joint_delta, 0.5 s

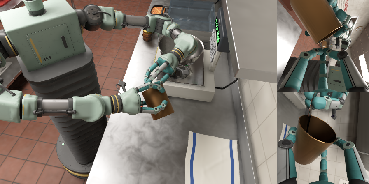R joints 102 8 -112 84 -114 -9 -108, 570 228 374, 22 95 -22, 53 7 84, 73, tips 0 -81 147, 21 16 148, -21 15 147. L joints 47 70 -37 101 -57 73 -63, 472 252 357, 18 -95 -25, 44 -15 89, 0, tips 0 9 146, 4 -4 145, -6 -3 146. Torso joints 498. Camera 896 -75 912, -55 36 -76, 55 84 0

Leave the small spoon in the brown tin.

R500500500501500501500485t500516505i495488496m504489497 Lt500502500i502499500m498499500
